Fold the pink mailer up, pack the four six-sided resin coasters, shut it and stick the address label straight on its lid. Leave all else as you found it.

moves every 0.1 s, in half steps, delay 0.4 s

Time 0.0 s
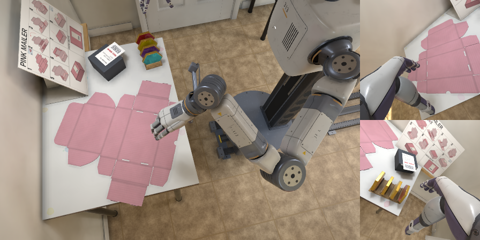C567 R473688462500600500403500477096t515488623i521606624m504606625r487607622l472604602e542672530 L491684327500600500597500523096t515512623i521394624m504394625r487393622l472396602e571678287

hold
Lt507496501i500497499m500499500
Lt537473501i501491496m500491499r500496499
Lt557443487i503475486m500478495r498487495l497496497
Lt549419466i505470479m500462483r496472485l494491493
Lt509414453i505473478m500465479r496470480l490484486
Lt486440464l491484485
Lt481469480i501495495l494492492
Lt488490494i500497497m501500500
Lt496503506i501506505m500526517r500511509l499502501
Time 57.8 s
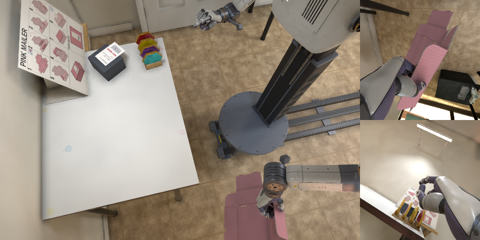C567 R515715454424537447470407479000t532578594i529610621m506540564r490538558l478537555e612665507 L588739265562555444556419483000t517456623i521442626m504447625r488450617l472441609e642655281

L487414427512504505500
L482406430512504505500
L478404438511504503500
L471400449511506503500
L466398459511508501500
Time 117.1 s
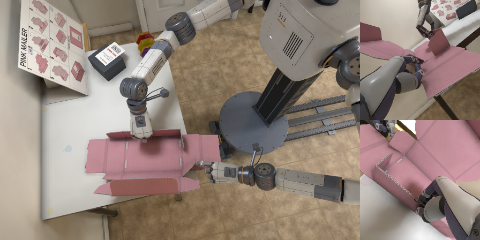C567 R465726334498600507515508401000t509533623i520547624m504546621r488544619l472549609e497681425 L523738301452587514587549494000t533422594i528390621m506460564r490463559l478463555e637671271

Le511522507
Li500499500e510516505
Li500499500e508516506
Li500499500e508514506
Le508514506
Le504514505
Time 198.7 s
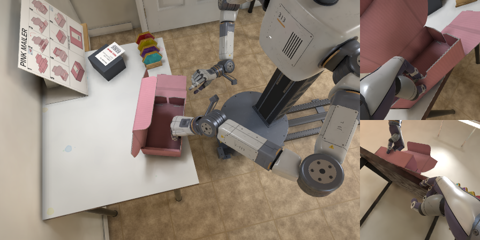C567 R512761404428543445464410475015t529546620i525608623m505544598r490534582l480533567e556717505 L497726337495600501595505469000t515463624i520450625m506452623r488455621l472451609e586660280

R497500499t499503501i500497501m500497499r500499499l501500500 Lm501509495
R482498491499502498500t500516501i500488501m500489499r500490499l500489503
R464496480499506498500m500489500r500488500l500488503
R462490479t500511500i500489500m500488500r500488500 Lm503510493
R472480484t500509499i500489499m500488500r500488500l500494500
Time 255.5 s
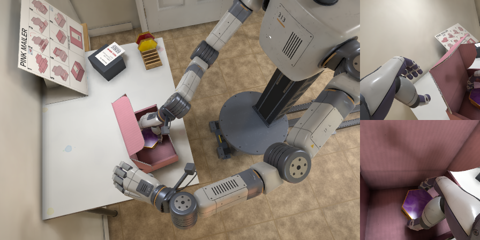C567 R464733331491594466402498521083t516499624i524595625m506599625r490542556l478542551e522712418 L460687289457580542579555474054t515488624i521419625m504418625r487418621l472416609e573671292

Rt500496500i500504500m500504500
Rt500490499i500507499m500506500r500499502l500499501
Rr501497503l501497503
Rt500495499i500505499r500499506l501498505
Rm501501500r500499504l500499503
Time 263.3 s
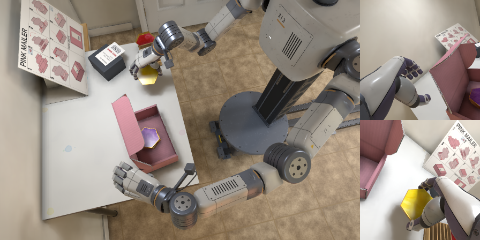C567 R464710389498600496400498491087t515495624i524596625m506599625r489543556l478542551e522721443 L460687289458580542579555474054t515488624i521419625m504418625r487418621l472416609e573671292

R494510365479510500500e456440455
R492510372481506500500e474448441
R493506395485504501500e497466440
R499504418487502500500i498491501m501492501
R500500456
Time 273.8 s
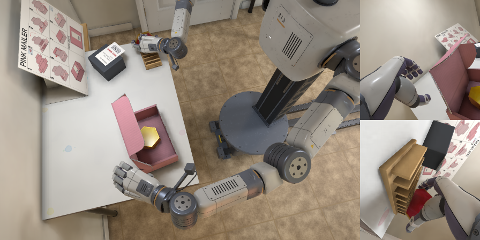C567 R455727452470541586405500467093t515492623i524598625m506602625r490540566l478539559e509687497 L460687289457580542579555474054t515488624i521419625m504418625r487418621l472416609e573671292

Rr500500497l501500498
Rr500500497l500500498
Rr500500497l500500498
R500496500
R501476497i499493501r500501497l500501498
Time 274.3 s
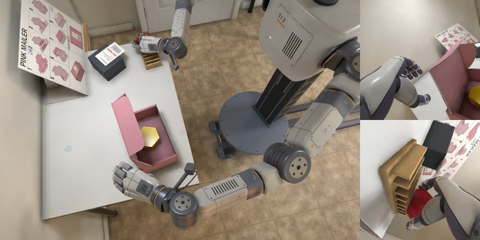C567 R455727452470541586405500467089t515496625i524599626m506601626r490540562l479539556e509687497 L460687289457580542579555474054t515488624i521419625m504418625r487418621l472416609e573671292

R501452496498500501500
R502436480484498495500
R500434462465496488500m501493500r499501499l500501499e490468509
R506444433448494481500
R512458408439494476500
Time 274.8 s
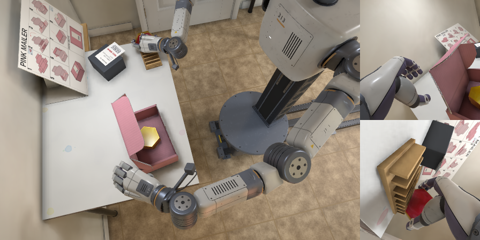C567 R455725452470541586405500467088t515496625i524598626m506600626r490540559l479540553e509686497 L460687289458580542579555474054t515488624i521419625m504418625r487418621l472416609e573671292

R522472386438500476500r500502499l500501499
R526480378441506481500
R527486377449512485500
R527490377454516488500e479538410
R526494374455520490500e483538402
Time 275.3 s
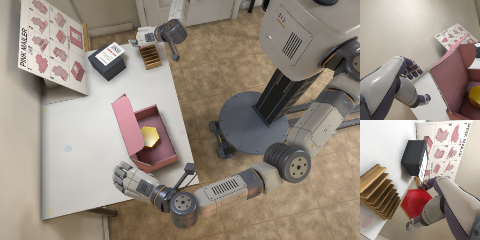C567 R456712442473565570407499464088t515496625i524598626m506600626r490541557l478541552e506682497 L460687289457580542579555474054t515488624i521419625m504418625r487418621l472416609e573671292

R524498374455522491500e491538400
R518502374456524495500e498538398
R514504374459524497500e505534399
R509506373459522497500
R503508375460522498500
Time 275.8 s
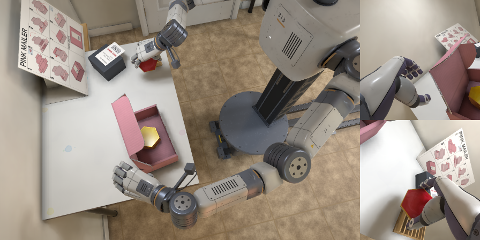C567 R463709405489595529403497475088t515496625i524598626m506600626r490543556l478542551e500691476 L460687289458580542579555474054t515488624i521419625m504418625r487418621l472416609e573671292

R499510374460520498500
R493510374461518498500
R490510373461516498500e523508417
R488510378465514497500
R492506397472508499500
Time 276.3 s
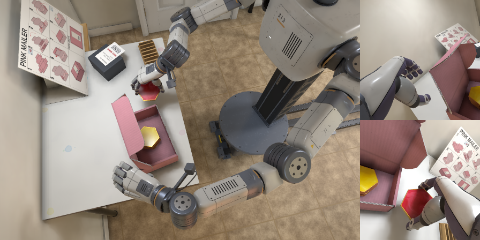C567 R466710374495600497400495495088t515496625i524598626m506600626r490543556l478542551e502700450 L460687289458580542579555474054t515488624i521419625m504418625r487418621l472416609e573671292

R495502422481504500500
R498498456490502501500
R499498484
hold
R499500503498500501500
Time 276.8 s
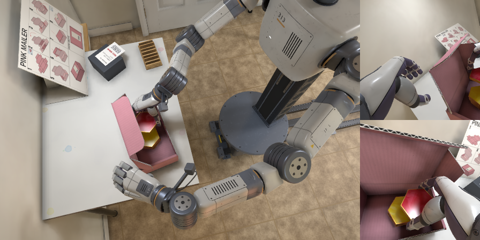C567 R463713341496594466401500511088t515496625i524598626m506600626r490543556l478542551e507702428 L460687289458580542579555474054t515488624i521419625m504418625r487418621l472416609e573671292

hold
hold
R504526499503502501500
R505550496504502501500
R507562496504502501500
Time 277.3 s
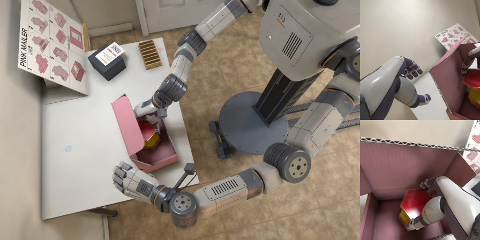C567 R463713333495591460401500512088t515496625i524598626m506600626r490543556l478542551e509701424 L460687289458580542579555474054t515488624i521419625m504418625r487418621l472416609e573671292

R503550497504502501500
R504542499503502501500t501512502i498493501e506510504
R502526499
R501516502
hold
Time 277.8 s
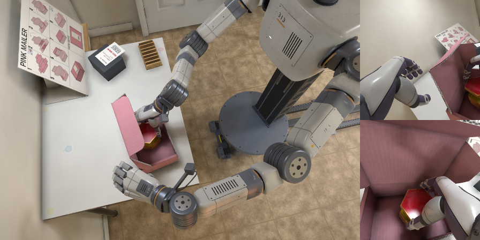C567 R464721332494592461401499514088t515496625i524598626m506600626r490543556l478542551e511704424 L460687289458580542579555474054t515488624i521419625m504418625r487418621l472416609e573671292

hold
hold
Rt499506501i499496500m501497500
Rt499500500i500499500m500500501
Rt500498500i500502500m500502500
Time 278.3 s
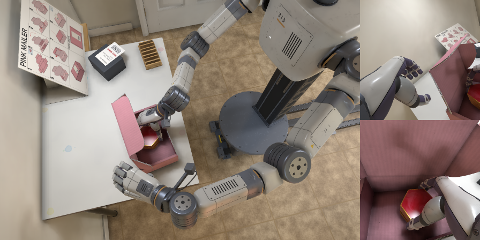C567 R464727332493592462401498514088t516495625i524597626m506600626r490543556l478542551e512706425 L460687289457580542579555474054t515488624i521419625m504418625r487418621l472416609e573671292

Ri500501501m500502500
Ri500501500
hold
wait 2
R500484500
R501454502
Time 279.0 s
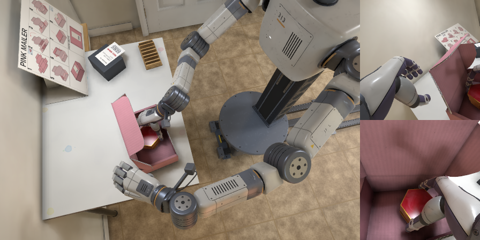C567 R464727332493592462401499514093t516492624i524600626m506602626r490543556l478542551e512706425 L460687289457580542579555474054t515488624i521419625m504418625r487418621l472416609e573671292

R508426512498498501500i500501500r500499501l500499501
R519410532496492501500t499499500i500502500r500500503
R525416563492484502500i500502500r500499504l501498505e476500562
R531432595486478502500t499499500m500501500r500497505l501499503e480516605
R520450620482470504500t499499500i499501500r500498506l501499505e488524643
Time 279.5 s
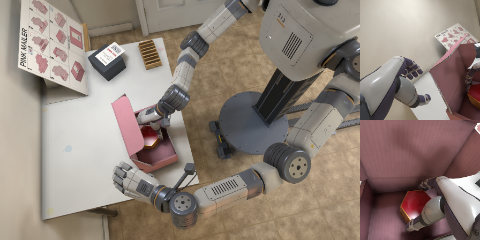C567 R464724332493592462401499514093t516493625i524600626m506602626r490543556l478542551e511705425 L460687289458580542579555474054t515488624i521419625m504418625r487418621l472416609e573671292

R500462630478464505500l500499504e499518664
R474468628477462506500r500501503l500499504e506504673
R453470620475460506500i500501500r500500502l500500502
R433472591475460506500
R418476546477464506500
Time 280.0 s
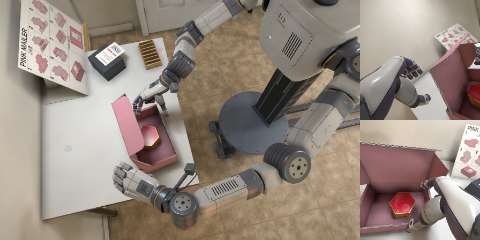C567 R470705350497588453400496500096t515491624i524602625m506603626r490540562l479540555e507706444 L460687289457580542579555474054t515488624i521419625m504418625r487418621l472416609e573671292

R420482501480470504500
R436490472484476503500
R462498468489486504500
R486500482494494502500
hold
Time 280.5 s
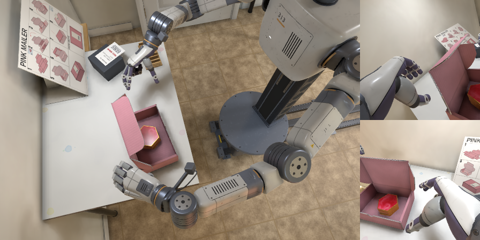C567 R459697375511577437406487468096t515491624i523603625m506603626r490540566l478539559e509703478 L460687290457580542579555474054t515488624i521419625m504418625r487418621l472416609e573671292

hold
hold
hold
hold
R514502485 L499504521
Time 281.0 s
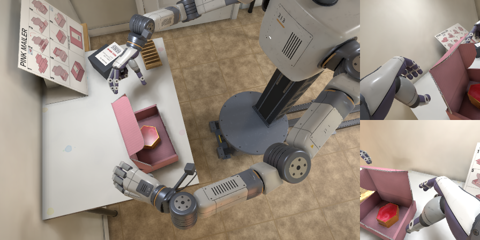C567 R450695370517572433411482458096t515491624i523603625m506603626r490540566l478539559e506702474 L460687289458580542579555474054t515488624i521419625m504418625r487418621l472416609e573671292

R528502470 L498506545498500501500
R536504463 L498506551
R533502466 L499502542501498502500
R531502473 L499502536503498503500
R531504479 L505502534503500503500
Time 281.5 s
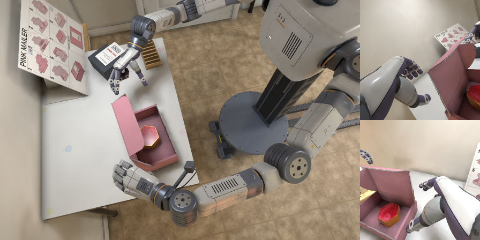C567 R451695368517572433411482458096t515491624i523603625m506603626r490540566l478539559e507702473 L460688292458580542579555474054t515488624i521419625m504418625r487418621l472416609e573672291

R533514491 L518508528502502506500
R534522500i501499500 L531514526501504510500t502499500
R533532506 L542522526500506513500t503498500
R533538510 L546526525500508513500e553540487
R526538510i501498501 L541526522501508510500t504499500
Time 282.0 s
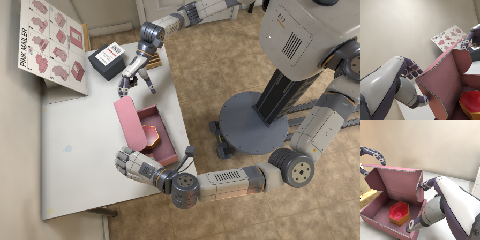C567 R459696361517572433411482458096t515491624i523604625m506603626r490540566l478539559e508705469 L460688301456579542579557475056t514489624i521419625m504418625r487418621l472416609e578678290

R520530508 L533522517501506508500
R510516505i501498501 L518516511
Lt503499501i500501501
Ri501499500 Li500502501
hold
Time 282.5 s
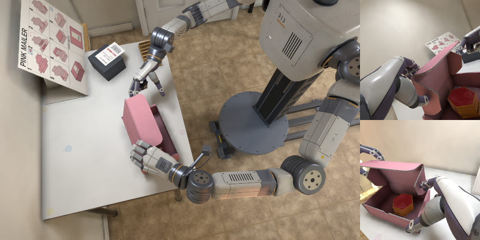C567 R468704363517572432411482459096t515491624i523603625m506603626r490540566l478539559e513710473 L471693308450574545571564471055t514488624i521417625m504418625r487418621l472416609e589687286

hold
R505512503500498500500i501503499 L513512508500500506500
R509526508500496500500 L528524516499500511500t502500500i500503500
R511532509500494500500i501505498 L535532518498502513500
R509532508i501506498 L533534517497506516500
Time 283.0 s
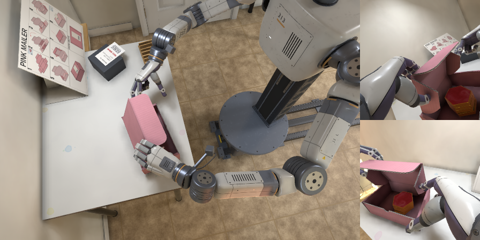C567 R468705363517572433411482458095t515491624i524599626m506603626r490540566l478539559e515711474 L472695308450574545570565471055t516488625i521417626m504418625r487418621l472416609e591689286

R504530505i501507498 L525536513497508516500
R501530504i501507497 L520536510494510515500t501499499i500501499r500503500l500503500
R503528503i501506497 L517534507492514515500t500495499i500503499m500501500r500505500l500505500
R503526503i501504498 L515534506492514515500t500491499i500505500m500503500r500504500
R501518502i501504498 L509524503495510510500t500492500
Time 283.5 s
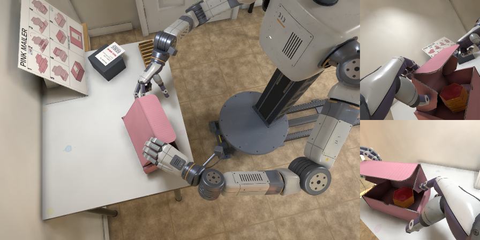C567 R470712365519572433412482456095t515491624i524600626m506603626r490540566l478539559e517712477 L479700312443569545562572468056t516489625i521417626m504418625r487418621l472416609e599697287

Ri501504498 Lt501495500r500502500l500502500
R499500498i501505497 Lt501499500i500505500
Ri501507497 L498504501t501500500i500504500
Ri501508496 Lt501501500m500499500
R495498510i501508496 Li500503500
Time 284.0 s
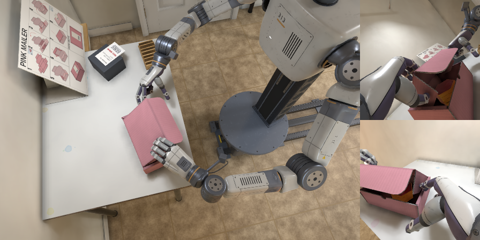C567 R471718366519572433412482456096t515491624i524602625m506603626r490540566l478539559e520714479 L483707313440564547550576459051t515484624i521416626m504421625r487422621l472421609e601704292

R484498535503500501500i501507496 Lt501501500
R493480549511510507500i501507496 L497504499497498497500
R522446548525524517500i500500499 L497506497496494493500
R558422523531532524500i500497501 L496508493494492489500e505480484
R581416490532532527500i500497501 L495510491494490487500i500502500
R594428459526522527500 L493510492494490487500
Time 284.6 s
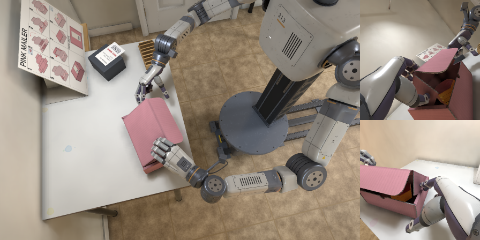C567 R470717367519572433412482456096t515491624i524606624m506603626r490540566l478539559e520713482 L483707313440564548550576459053t515486624i521416626m504420625r487424621l472422609e600704292

R597444437519512525500 L494508494494492489500
R596464420512502525500i500502499e482508373 L494506496496494493500
R590484408507494527500e495508388 L497504497497496497500
R577508401502488527500e511510410 Lt499500500
R558532401498488526500e521516434
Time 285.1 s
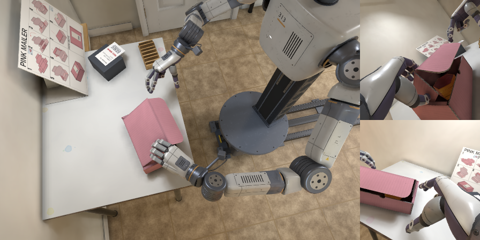C567 R481703373493586449408474470096t515491624i524601626m506603626r490540566l478539559e516713472 L482709312443571541558571459054t516487624i521416625m504420625r487424621l472422609e601700289

R534544417497490522500
R509548449498494513500 Lt500502500i500503500m500498500r500494500l500494500
R487550473500496506500 Li500504500
R474556483 Lt500501500r500495500l500495500
R470552487 Li500505500
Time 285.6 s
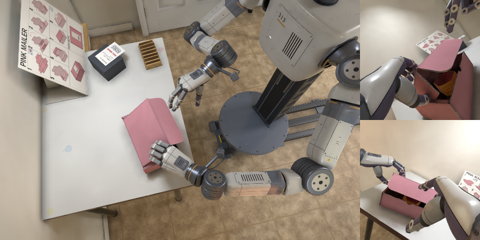C567 R503699349471585455418454466095t515491624i524599626m506603626r490540566l478539559e516716446 L481710311444574537562567459054t515487624i521415625m504420625r487424621l472422609e602699287

R472538486e499498511 Li500505500
R475522487e494494502
R478512490e494494500 Li500504500
R483508493
hold
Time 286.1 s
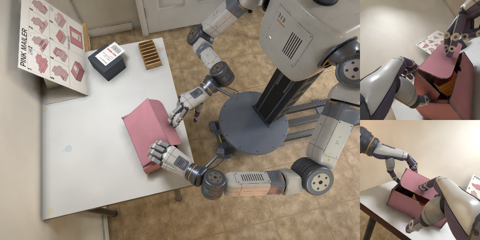C567 R500712340467582454423448463095t515491624i524599626m506603626r490540566l478539559e519719447 L481710311444574537562567459055t515488624i521417625m504418625r487418621l472416609e602699287

Rm500501499
hold
Rm500502499
hold
R500504500 L503502501499500496500
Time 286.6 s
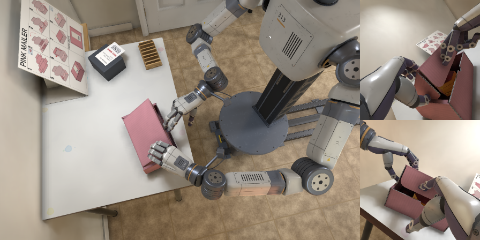C567 R496715338467582453423448464094t515491624i524599626m506602626r490540566l478539559e518718447 L481710311444574537562567459055t515488624i521418626m504418625r487418621l472416609e602699287

R503516501m499503500 L508506504493498485500
R507528502 L515512506486496477500i500503499
R510534505 L518516503484496476500
R511528507 L515516501486498482500
R506516504m500503501 L509512501
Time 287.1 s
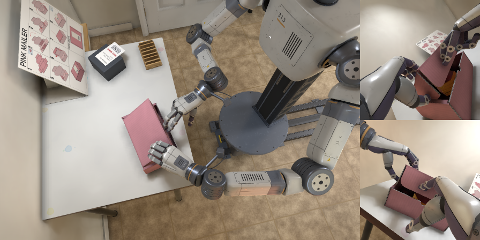C567 R495715338467582453423448464094t515491624i524599626m507602625r490540566l478539559e518718448 L481710311445575537563566459055t515488624i521418626m504418625r487418621l472416609e602698287

Li501506500
Rm500503500 L502504499499500498500
R499500498 Li501507500
L500502500i500508500
Rm500504499 Li500509500
